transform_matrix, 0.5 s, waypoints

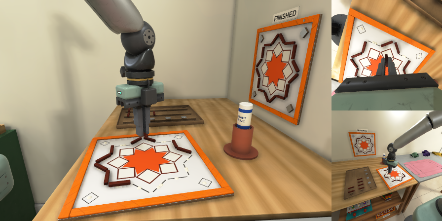R 453 225 835, 0 0 -100, 80 60 0, 7. Base. Camera 492 -230 1024, 5 96 -29, 100 -5 -1
matrix: -0.602 0.798 0.001 0.453 0.798 0.602 -0.001 0.225 -0.001 0.000 -1.000 0.835; gripper: 0.007
base: 0.000 0.000 0.000

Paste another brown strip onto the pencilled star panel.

matrix: -0.759 0.651 0.005 0.457 0.651 0.759 -0.003 0.103 -0.006 0.002 -1.000 0.825; gripper: 0.006
